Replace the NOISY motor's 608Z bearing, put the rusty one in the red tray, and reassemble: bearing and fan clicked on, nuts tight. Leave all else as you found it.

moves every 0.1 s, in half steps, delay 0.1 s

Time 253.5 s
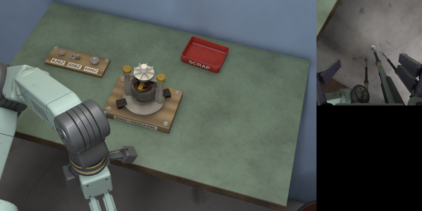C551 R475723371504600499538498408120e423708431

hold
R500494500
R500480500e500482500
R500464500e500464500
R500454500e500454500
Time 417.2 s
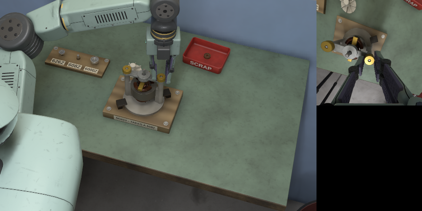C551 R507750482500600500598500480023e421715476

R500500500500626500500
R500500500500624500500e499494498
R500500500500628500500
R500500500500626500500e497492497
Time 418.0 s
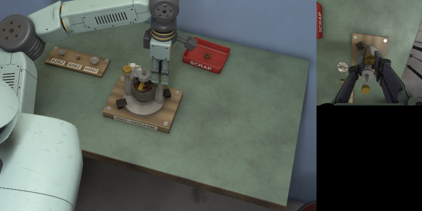C551 R507750482500600500460500409023e421716476

R498500500500624500500e497492497
R498500500500624500500
R498500500500626500500e499494498
R500500500500626500500e499496498
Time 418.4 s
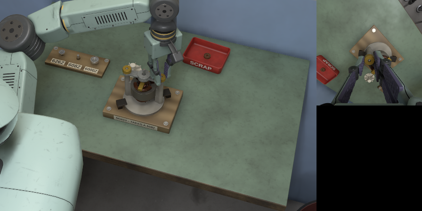C551 R507750482500600500407500463023e421715476

R498500500500628500500
R498500500500626500500e500500500
R498500500500628500500
R498500500500624500500e503512505
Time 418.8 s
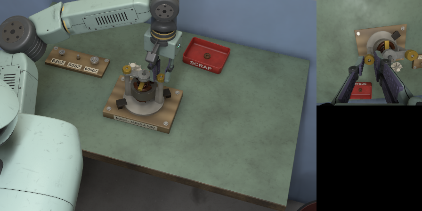C551 R507750482500600500419500559023e421716476

R500500500500616500500
R500500500500578500500
R500500500500530500500
hold
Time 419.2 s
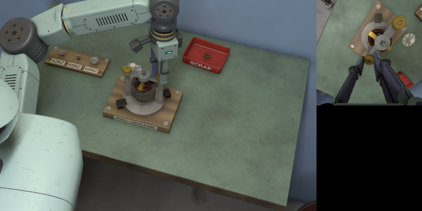C551 R507750482500600500473500596023e422719477

hold
R500500500500450500510
R500500500500402500509
R498500500500378500500
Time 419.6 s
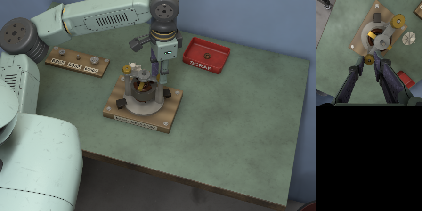C551 R507750482500600500462500592024e422718477

R498500500500374500500
R500500502500372500500
R500500500500376500500
R500500500500374500500
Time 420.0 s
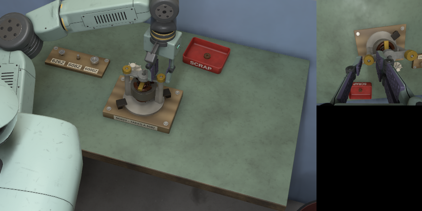C551 R507750482500600500402500519032e420710474

R500500500500376500500e497476489
R500498500500374500500e498486493
R500500500500374500500e498500500
R500500500500374500500e498498500
